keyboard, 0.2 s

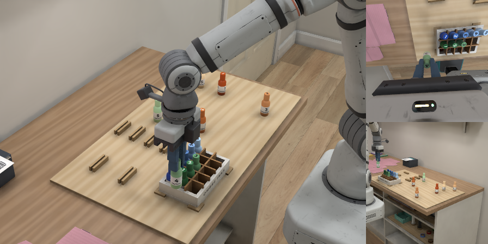R 8 726 879, 0 100 0, 51 0 86, 16. Camera 894, 2 58 82, 100 -3 0

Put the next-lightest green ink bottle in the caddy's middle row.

> d16 r19 w37 x16
